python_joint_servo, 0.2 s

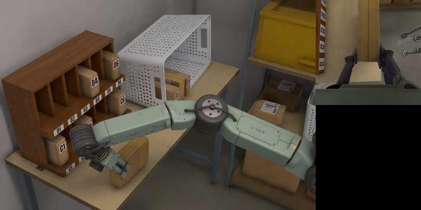R joints -3 107 -110 53 -84 110 141, 819 180 93, -2 -53 -85, -100 4 -1, 44. Torso joints 609. Base. Camera 211 931 1037, 42 -69 -59, -85 -52 1
arm.servo_j([-0.046, 1.863, -1.925, 0.923, -1.472, 1.924, 2.462])
arm.gripper.move(0.044)
torso.move(0.609)
base.move(0.000, 0.000, 0.000)

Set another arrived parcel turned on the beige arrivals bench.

arm.servo_j([-0.047, 1.863, -1.926, 0.922, -1.473, 1.926, 2.460])
arm.gripper.move(0.035)
base.move(0.001, 0.010, 0.000)
